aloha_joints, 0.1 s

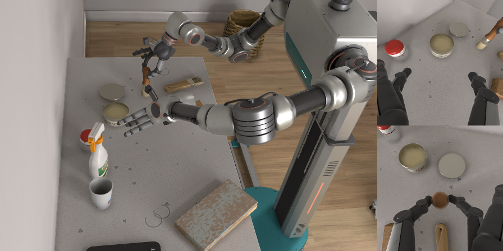R joints 20 19 -22 115 21 -94 103, 618 -242 117, 51 16 -85, 31 -95 0, 29, tips 0 -24 146, 23 102 129, 0 23 147, -23 102 129. L joints 90 26 -118 83 -99 17 -74, 655 17 121, 45 -55 -71, -77 -63 0, 119, tips 0 69 145, 23 -103 129, 0 -67 147, -23 -101 131. Torso joints 857. Base. Camera 782 1153 1193, -18 -70 -69, -98 15 10
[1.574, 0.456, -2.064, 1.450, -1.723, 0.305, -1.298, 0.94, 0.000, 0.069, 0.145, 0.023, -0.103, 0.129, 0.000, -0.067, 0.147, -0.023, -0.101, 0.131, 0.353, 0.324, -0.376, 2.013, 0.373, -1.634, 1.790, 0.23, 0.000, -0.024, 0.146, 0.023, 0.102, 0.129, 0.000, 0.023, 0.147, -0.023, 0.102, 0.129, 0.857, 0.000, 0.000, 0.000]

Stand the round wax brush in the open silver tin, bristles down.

[1.574, 0.456, -2.064, 1.449, -1.722, 0.305, -1.299, 0.95, 0.000, 0.070, 0.145, 0.023, -0.104, 0.129, 0.000, -0.068, 0.147, -0.023, -0.103, 0.128, 0.353, 0.324, -0.375, 2.013, 0.374, -1.634, 1.790, 0.10, 0.000, -0.015, 0.141, 0.023, 0.097, 0.133, 0.000, 0.008, 0.141, -0.023, 0.097, 0.133, 0.857, 0.000, 0.000, 0.000]
